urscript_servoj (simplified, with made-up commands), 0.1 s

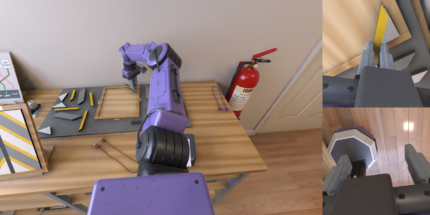R joints 169 -16 -18 130 40 -55 -19, 377 -312 146, 0 0 -100, 0 -100 0, 94. L joints 150 70 -111 56 77 -85 39, -61 810 61, 0 0 -100, 66 75 0, 12. Torso joints 635. Base. Head 86 45. Camera 55 82 594, 5 71 -71, 100 -7 0
right: servoj([2.9556, -0.2721, -0.3192, 2.2674, 0.6897, -0.9626, -0.3275])
right: rq_move(0)
left: servoj([2.6222, 1.2169, -1.9347, 0.9838, 1.3522, -1.4794, 0.6849])
left: rq_move(223)
set_torso([0.635])
set_base([0.000, 0.000, 0.0000])
set_head([1.5002, 0.7853])

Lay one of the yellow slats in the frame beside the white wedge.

right: servoj([2.9547, -0.2718, -0.3195, 2.2675, 0.6894, -0.9617, -0.3282])
left: servoj([2.5991, 1.2438, -1.9621, 0.9756, 1.4120, -1.5027, 0.6236])
left: rq_move(230)
set_base([0.000, 0.000, 0.0003])
